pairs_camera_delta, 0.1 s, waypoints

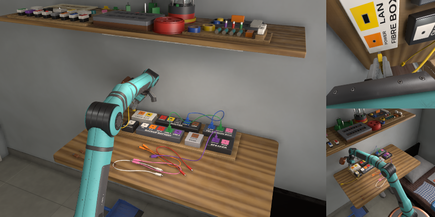R -169 -10 1650, -43 70 57, -36 44 -82, 12. Base. Camera 864, 1 -88 -48

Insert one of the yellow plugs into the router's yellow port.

position x=-5 y=-19 z=-9 rotation rx=+0.0 ry=+0.2 rz=-0.6 grip=-2 | base forward=+0 left=+0 turn_left=+0.0
